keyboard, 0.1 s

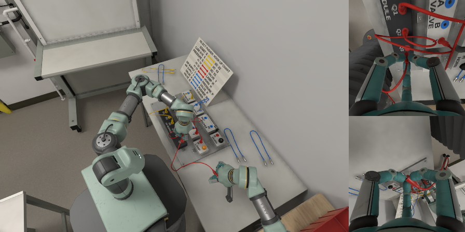R 203 897 282, -26 91 32, -79 -39 48, 10, tips 0 -12 131, 14 7 130, -10 6 131. L 51 946 523, 0 100 0, 66 0 75, 7, tips 0 11 146, 10 -6 145, -10 -6 145. Base. Camera 1044, 0 82 57, 100 0 0

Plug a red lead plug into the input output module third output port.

R> x10 L> f1 s5 l1 x7
